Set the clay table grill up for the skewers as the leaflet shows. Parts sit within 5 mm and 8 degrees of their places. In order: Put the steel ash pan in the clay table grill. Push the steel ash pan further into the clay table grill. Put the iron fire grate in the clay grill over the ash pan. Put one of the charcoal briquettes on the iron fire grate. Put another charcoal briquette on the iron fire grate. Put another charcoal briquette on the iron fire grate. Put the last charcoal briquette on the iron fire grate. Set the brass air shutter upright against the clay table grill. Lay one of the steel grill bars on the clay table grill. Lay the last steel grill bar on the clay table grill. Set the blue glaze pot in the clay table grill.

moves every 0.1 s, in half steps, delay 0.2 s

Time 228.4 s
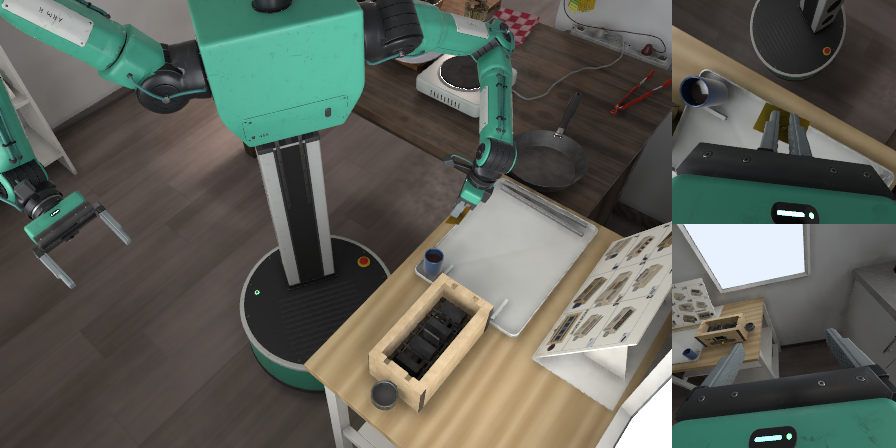C551 R384708397569540440434501425110e343600466 L559793486473596500540512591013e589734576

L436486421477506468500
L438486417477506468500
L442486417477504468500
L442486415477504466500
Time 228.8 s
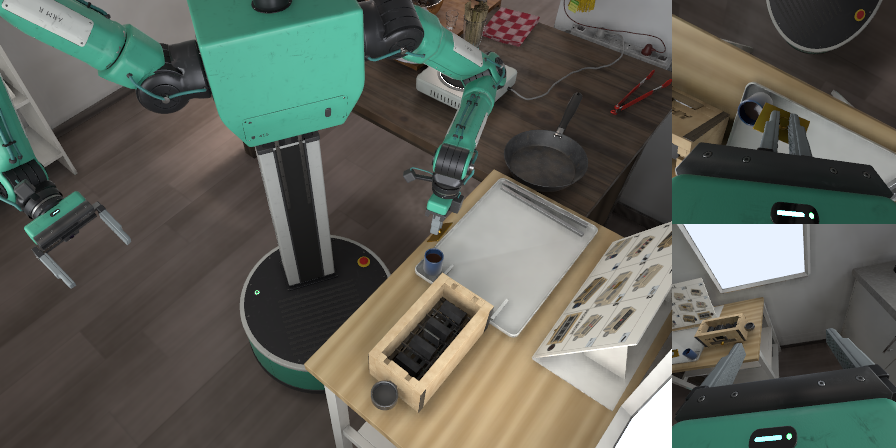C551 R384708397569540440434501425110e343600467 L545791469495599484547516587013e582751560

L442488413477506466500
L444488411477506468500
L448488409479504468500
L454492409479504468500
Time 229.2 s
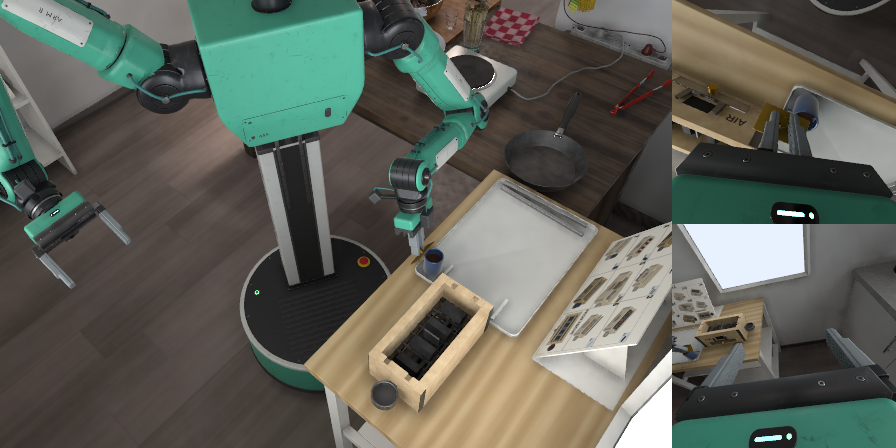C551 R383708397569540440434501425110e343600467 L532788451517593468554518582013e569765540

L456494407477506466500e458522409
L466496407477506466500e468512415
L478500412477506468500e475506426
L497506428481506472500e489502450
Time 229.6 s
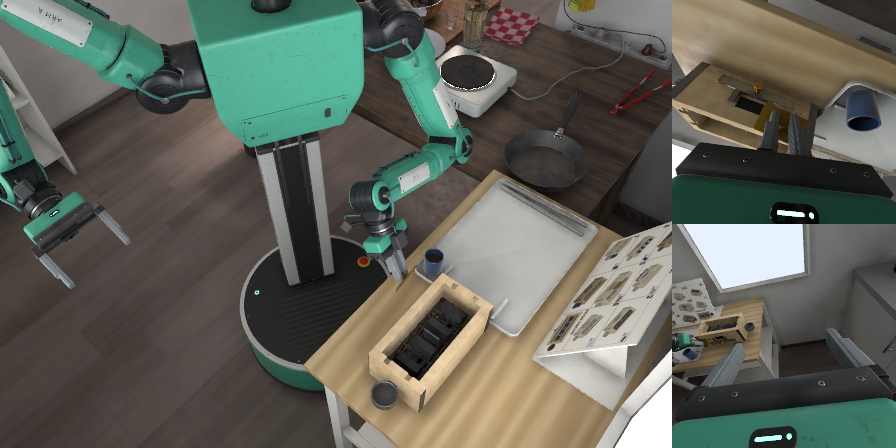C551 R383708397569540440434501425110e343600467 L522787431537581454561517578013e559771521

L511508450484504478500e503496470
L513504474490502488500
L508502494496502496500
hold
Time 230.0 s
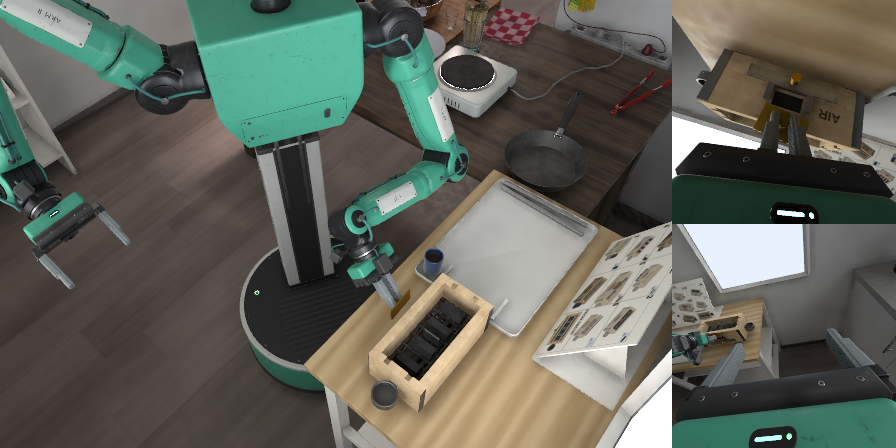C551 R383708397569540440434501425110e343600467 L520788416549566443566515573012e557770513

hold
hold
hold
L504496500500500498500
